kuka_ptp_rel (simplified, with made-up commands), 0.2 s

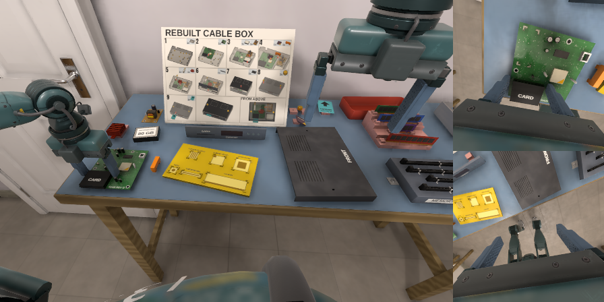R joints 121 32 -94 101 -62 97 -110, 404 -102 259, 0 0 -100, 0 -100 0, 110. L joints 90 84 -98 110 -93 82 36, 377 422 27, 1 -1 -100, 17 -99 1, 74. Torso joints 405. Base. Camera 109 19 437, 70 17 -69, 23 -97 0

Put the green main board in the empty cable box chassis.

L: PTP_REL {A1 -0.17, A2 -0.06, A3 -0.10, A4 -0.07, A5 -0.09, A6 -0.24, A7 0.00}
